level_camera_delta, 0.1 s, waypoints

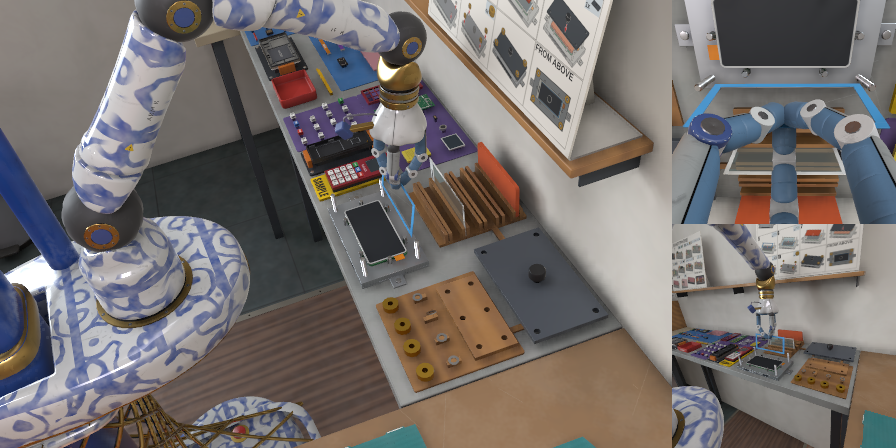R -21 727 875, -13 99 -5, 23 8 97, 0, tips 0 -7 146, 6 3 146, -8 5 146. Base. Camera 1695, -12 68 73, 99 17 0

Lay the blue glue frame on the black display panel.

R482508495496500511501t500510495i488493493m511493493 B500500500
